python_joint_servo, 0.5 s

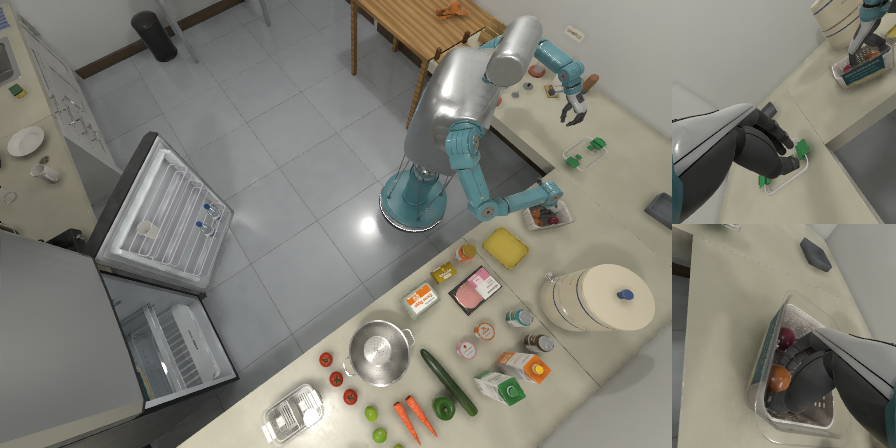R joints 44 23 -44 85 27 -76 27, 545 -157 651, -19 -6 -98, 96 19 -20, 49, tips 15 15 124, 21 79 125, 4 79 125. L joints 58 64 -54 116 61 -53 19, 516 248 823, 13 -7 -99, -86 49 -14, 14, tips 15 -32 125, 21 -61 126, 4 -61 125. Torso joints 299. Base. Camera -55 -1005 1974, -19 31 -93, 92 39 -6
right.servo_j([0.767, 0.394, -0.772, 1.488, 0.477, -1.327, 0.477])
right.gripper.move(0.049)
right.move_thumb(0.015, 0.015, 0.124)
right.move_index(0.021, 0.079, 0.125)
right.move_middle(0.004, 0.079, 0.125)
left.servo_j([1.007, 1.125, -0.938, 2.020, 1.070, -0.922, 0.337])
left.gripper.move(0.014)
left.move_thumb(0.015, -0.032, 0.125)
left.move_index(0.021, -0.061, 0.126)
left.move_middle(0.004, -0.061, 0.125)
torso.move(0.299)
base.move(0.000, 0.000, 0.000)

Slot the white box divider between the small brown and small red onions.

right.servo_j([0.858, 0.408, -0.725, 1.597, 0.542, -1.508, 0.483])
right.move_thumb(0.015, 0.014, 0.124)
right.move_index(0.021, 0.078, 0.125)
